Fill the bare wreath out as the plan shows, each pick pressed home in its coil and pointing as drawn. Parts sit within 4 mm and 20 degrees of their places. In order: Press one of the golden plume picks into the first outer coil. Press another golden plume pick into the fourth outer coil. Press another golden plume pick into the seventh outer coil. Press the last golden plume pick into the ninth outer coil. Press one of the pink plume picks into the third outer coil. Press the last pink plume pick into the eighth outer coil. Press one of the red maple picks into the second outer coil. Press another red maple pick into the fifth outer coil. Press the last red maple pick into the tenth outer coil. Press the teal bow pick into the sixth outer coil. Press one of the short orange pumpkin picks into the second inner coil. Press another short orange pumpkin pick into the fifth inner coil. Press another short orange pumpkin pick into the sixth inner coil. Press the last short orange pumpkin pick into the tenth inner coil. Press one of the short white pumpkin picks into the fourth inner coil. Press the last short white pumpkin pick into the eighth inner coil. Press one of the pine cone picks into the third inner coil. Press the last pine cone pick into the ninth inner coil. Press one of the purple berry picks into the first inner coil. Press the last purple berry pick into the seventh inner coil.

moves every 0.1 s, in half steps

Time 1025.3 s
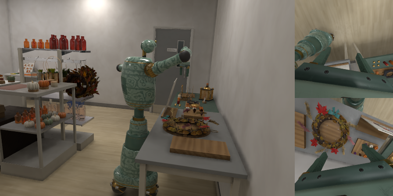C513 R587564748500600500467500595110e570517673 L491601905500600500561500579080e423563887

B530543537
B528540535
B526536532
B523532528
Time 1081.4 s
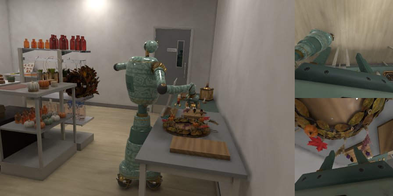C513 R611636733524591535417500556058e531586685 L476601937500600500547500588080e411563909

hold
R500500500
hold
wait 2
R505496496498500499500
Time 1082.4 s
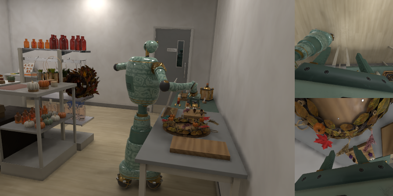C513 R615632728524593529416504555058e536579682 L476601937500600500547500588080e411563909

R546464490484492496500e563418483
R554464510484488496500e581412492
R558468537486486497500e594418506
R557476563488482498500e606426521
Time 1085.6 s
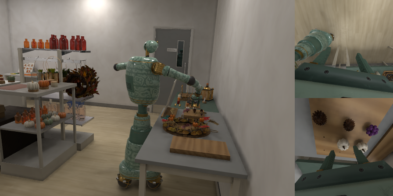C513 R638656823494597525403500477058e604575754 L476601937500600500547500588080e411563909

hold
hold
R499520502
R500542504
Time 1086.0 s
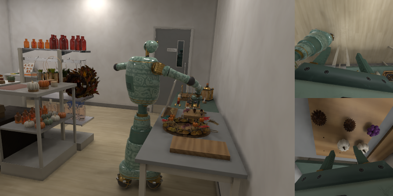C513 R638659823493597525403499477058e604576754 L476601937500600500547500588080e411563909

R499552506
R499546506
R497534505
R498522504
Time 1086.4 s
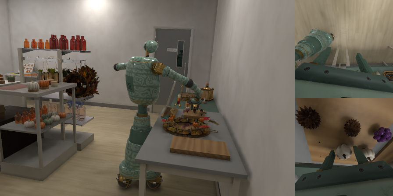C513 R637668825493597525403499477058e601582760 L476601937500600500547500588080e411563909

R500510500
R500504500
hold
hold
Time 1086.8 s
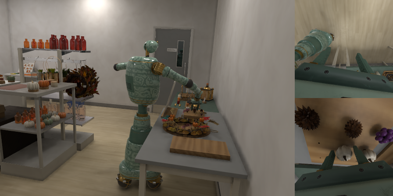C513 R637669825494597525403499477058e601583760 L476601937500600500547500588080e411563909

R498500499500500500478
hold
hold
hold
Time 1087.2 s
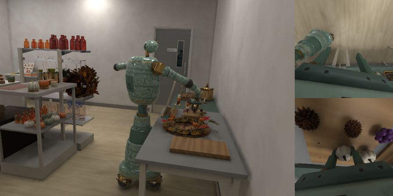C513 R637669825494597525403499477042e601583760 L476601937500600500547500588080e411563909

R500494500500500500490
R500466500500500500490
R501432498500500500490e519456472
R496398491
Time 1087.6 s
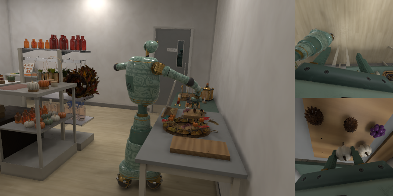C513 R637659824494597525403500477042e603579757 L476601937500600500547500588080e411563909

R489380478
R471390447
R454412415
R442446391
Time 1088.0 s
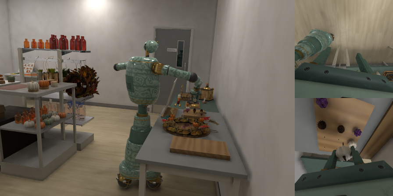C513 R631639812495597525403500477042e605566739 L476601937500600500547500588080e411563909

R437470382
R434488376
R433496377
R431500377
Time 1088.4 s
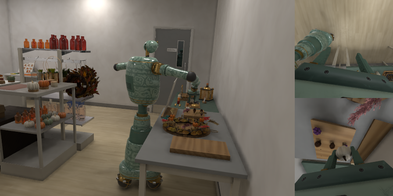C513 R617636787494597525403500477042e595561713 L476601937501600500547500588080e411563909

R432500375
R432500375
R432502375
R432500375
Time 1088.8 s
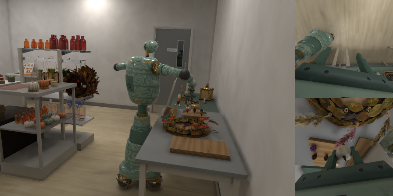C513 R603636761494597525403500477042e576555692 L476601937501600500547500588080e411563909

R432500375e387458430
R434500376e379458442
R434500376e378464457
R433500377e379460469
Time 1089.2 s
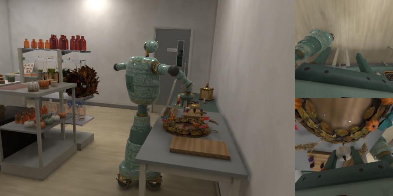C513 R589636735494597525403500477042e551547680 L476601937501600500547500588080e411563909

R433500377e381464481
R435500378e387468491
R435500378e396474500
R434502376e404480507
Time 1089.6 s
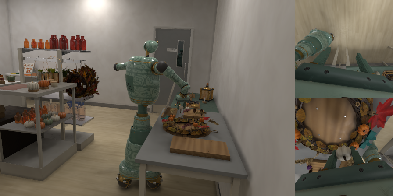C513 R576636710494597525403499477042e527540677 L476601937501600500547500588080e411563909

R435508378e418492510
R442534389e443514506
R452560405e468536501
R469572439e490544497
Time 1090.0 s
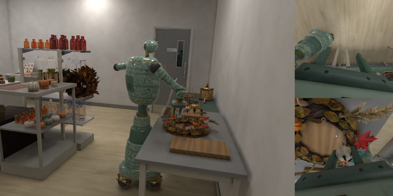C513 R564644688493596526403499477042e514542678 L476601937501600500547500588080e411563909

R486566470
R497540492
R501514498
hold
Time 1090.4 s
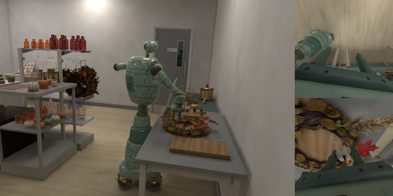C513 R563651686493597525403499477042e515548678 L476601937500600500547500588080e411563909

hold
hold
R502504501
R503510499
R501512498
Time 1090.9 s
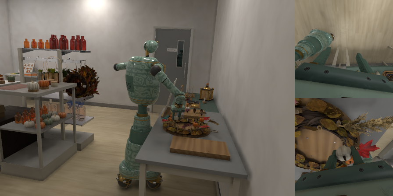C513 R563652686493597525403499477042e516549678 L476601937500600500547500588080e411563909

R501510498
R502510501
R500512500
R500512500
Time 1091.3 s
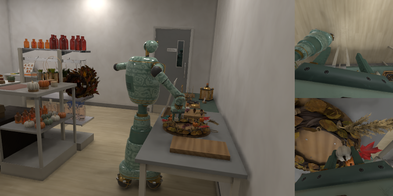C513 R563655686493597525403499477042e517550677 L476601937500600500547500588080e411563909

R500510500
R500510500
R500512500
R500512500
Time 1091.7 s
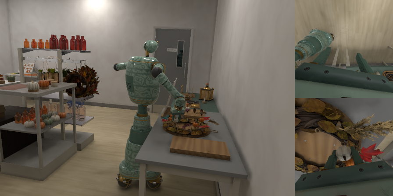C513 R563657686493597525403499477042e518552677 L476601937500600500547500588080e411563909

R500510500
R500510500
R500512500
R500512500
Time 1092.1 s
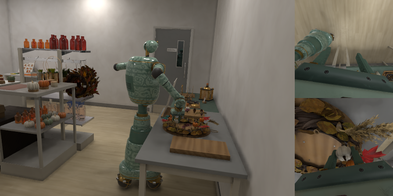C513 R563660686493597525403499477042e519553677 L476601937500600500547500588080e411563909

R500510500
R501510498
R500512500
R500514500
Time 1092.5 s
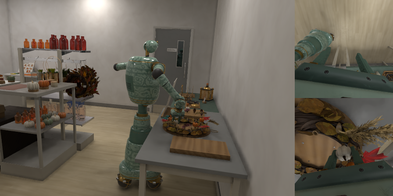C513 R563662686493597525403499477042e519555677 L476601937501600500547500588080e411563909

R501518498
R501502498
hold
hold
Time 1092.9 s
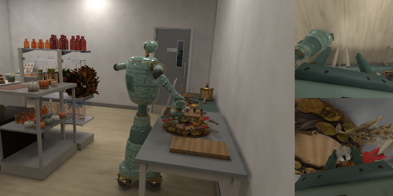C513 R563662686493597525403499477042e519554677 L476601937500600500547500588080e411563909

hold
hold
hold
R500498500
R500494500
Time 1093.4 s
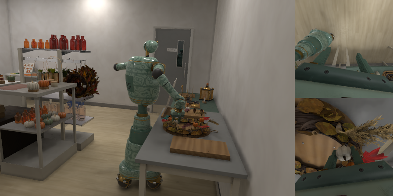C513 R563662686493597525403499477042e519554677 L476601937500600500547500588080e411563909

hold
hold
hold
R500496500500500500510
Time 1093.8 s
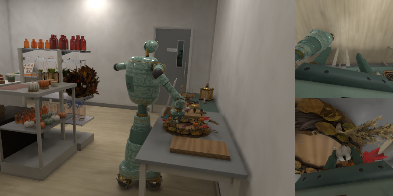C513 R563661686493597524403499477042e520554677 L476601937500600500547500588080e411563909

hold
hold
R499500502
hold
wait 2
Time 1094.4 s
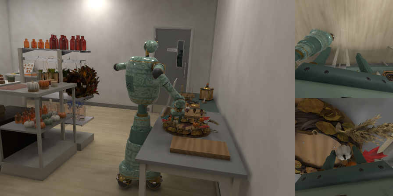C513 R563661686493597524403499477052e519554677 L476601937500600500547500588080e411563909

R502468492
R506436489
R514418516
R524422553
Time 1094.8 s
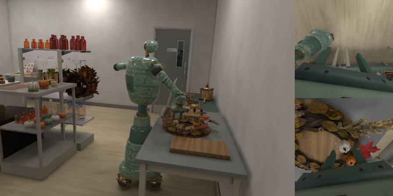C513 R565650686493597524403499477052e517546678 L476601937500600500547500588080e411563909

R538450592e523468499
R548480617502500501506e550492494
R550496629e571508494
R549500631e585516497
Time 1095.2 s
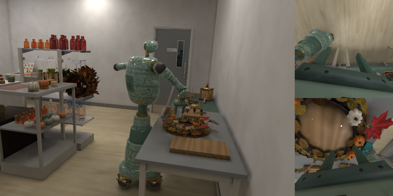C513 R574644708493597524403499477058e526543677 L476601937500600500547500588080e411563909

R551500632
R551498632
R549498631
R550500629
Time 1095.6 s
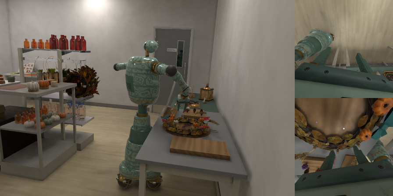C513 R584644736493597525403499477058e549548679 L476601937500600500547500588080e411563909

R550500629
R550498629
R550498629
R550498629
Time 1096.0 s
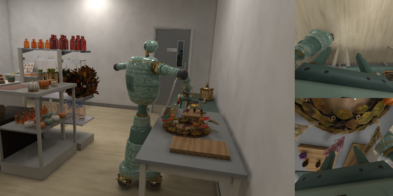C513 R595644763493597525403498477058e574555691 L476601937500600500547500588080e411563909

R551498632e607522598
R550498629e596514606
R550498629e585512614
R548500629
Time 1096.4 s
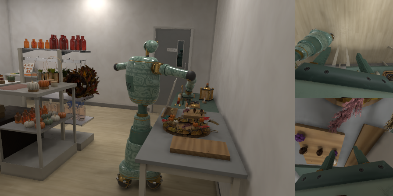C513 R605644790493597525403498477058e595559713 L476601937500600500547500588080e411563909

R550498629501500498500
R550502629
R548518621
R542536610
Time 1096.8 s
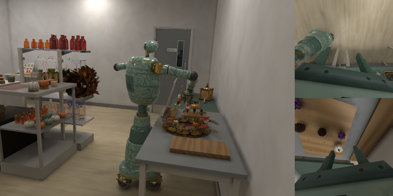C513 R615646817493597524403499477058e605563739 L476601937500600500547500588080e411563909

R529554574
R515558537
R507540508
hold
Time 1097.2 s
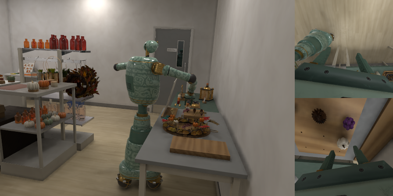C513 R619656828493597525403499477058e605570752 L476601937500600500547500588080e411563909

hold
hold
hold
hold
R499500497
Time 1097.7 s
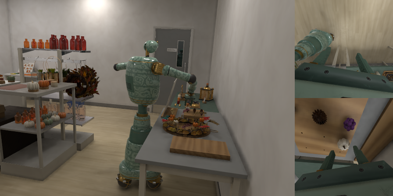C513 R620656827493597525403499477058e605571751 L476601937500600500547500588080e411563909

R499500497
hold
R501500498
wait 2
R498520504
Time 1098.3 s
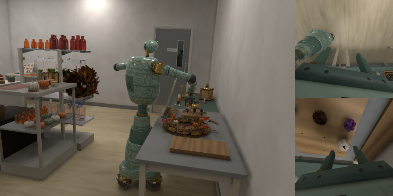C513 R620656827493597525403499477058e605571751 L476601937500600500547500588080e411563909

R497542505
R496550507
R499544506
R500534504e494516517
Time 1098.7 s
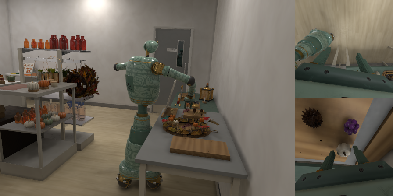C513 R619665828493597525403499477058e603576755 L476601937500600500547500588080e411563909

R498522504
R499512502
hold
hold
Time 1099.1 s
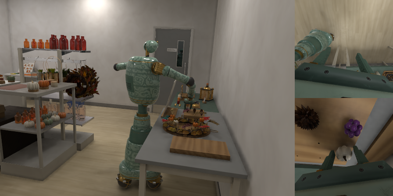C513 R619669829493597525403499477058e603578757 L476601937500600500547500588080e411563909

hold
hold
hold
R500498500
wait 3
R500498500500500500478
hold
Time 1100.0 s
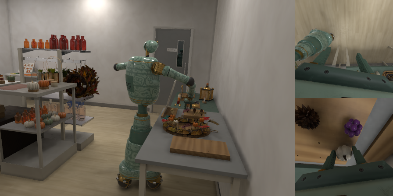C513 R619668829493597525403499477042e603578757 L476601937500600500547500588080e411563909

hold
hold
R498482499500500500490
R498448499500500500490
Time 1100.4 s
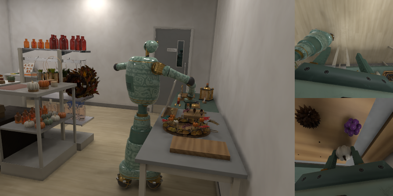C513 R619666829494597525403499477042e603577756 L476601937500600500547500588080e411563909

R498410495500500500490
R497382485
R489382456e511424431
R481404416e499434402
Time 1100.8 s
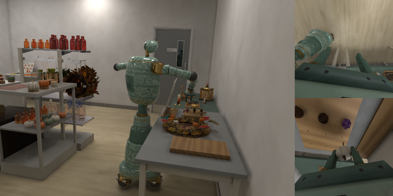C513 R618643823494597525403500477042e606564747 L476601937500600500547500588080e411563909

R475434383e481454380
R471464365e464470369
R469484360
R466496356
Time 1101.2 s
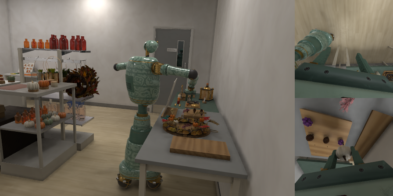C513 R612636796494597525403500477042e599557720 L476601937501600500547500588080e411563909

R468500357
R468502357
R467502355
R467504355
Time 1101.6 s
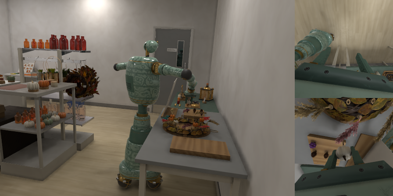C513 R606636767494597525403500477042e581555696 L476601937501600500547500588080e411563909

R469520364
R472548375
R480568404
R490574445
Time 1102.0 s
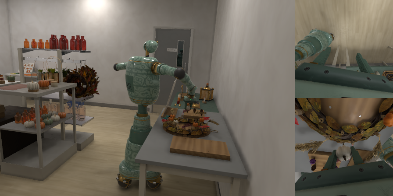C513 R600646744493597525403499477042e565553685 L476601937501600500547500588080e411563909

R496558478
R498528495
hold
R500498500
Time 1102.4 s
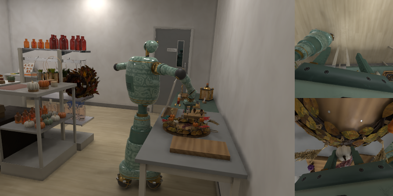C513 R600652742493597525403499477042e567553686 L476601937500600500547500588080e411563909

hold
R503502499
R501506498
R500508496
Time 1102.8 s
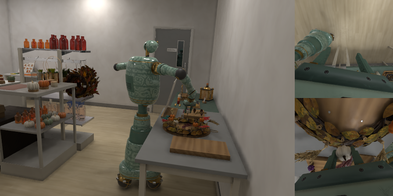C513 R600653742493597525403499477042e567554686 L476601937500600500547500588080e411563909

R502510496
R501512498
R500512500
R500510500
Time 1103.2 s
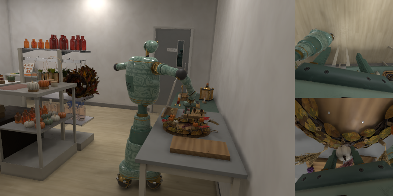C513 R601655742493597525403499477042e569554687 L476601937500600500547500588080e411563909

R500510500
R500512500
R500512500
R500512500
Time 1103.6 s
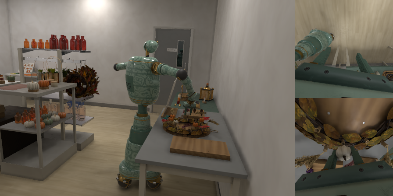C513 R601658742493597525403499477042e570555688 L476601937500600500547500588080e411563909

R500510500
R498510499
R500510500
R500512500
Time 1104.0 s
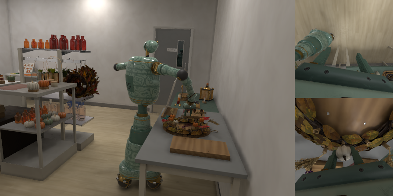C513 R601660742493597525403499477042e571556689 L476601937500600500547500588080e411563909

R500512500
R500512500
R500510500
R500514500
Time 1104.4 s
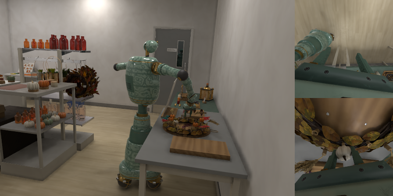C513 R601662742493597525403499477042e572556690 L476601937501600500547500588080e411563909

R500516500
R502500501
R500500500
hold
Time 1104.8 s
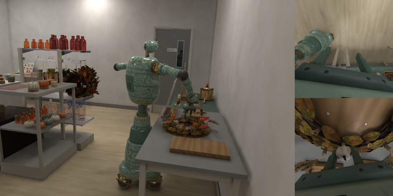C513 R601662742494597525403500477042e572556689 L477601937500600500547500588080e411563909

hold
hold
hold
R500496500
R500494500
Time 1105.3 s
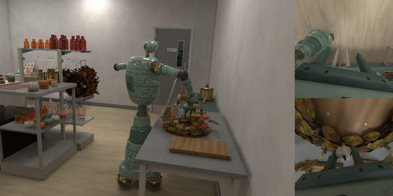C513 R601662742494597525403500477042e572556689 L476601937500600500547500588080e411563909

R500492500
hold
hold
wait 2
R498498499499500502510
